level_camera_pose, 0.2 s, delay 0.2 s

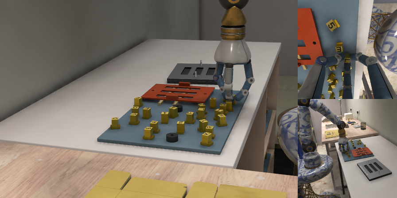R 198 362 1129, 0 100 0, 63 0 -77, 13, tips 0 -15 146, 13 8 145, -11 7 145. Base. Camera 395, -1 31 95, 100 3 0
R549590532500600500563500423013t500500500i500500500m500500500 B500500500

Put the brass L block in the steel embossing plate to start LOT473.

R548580535500600500555500417000t500504498i496495497m503498498
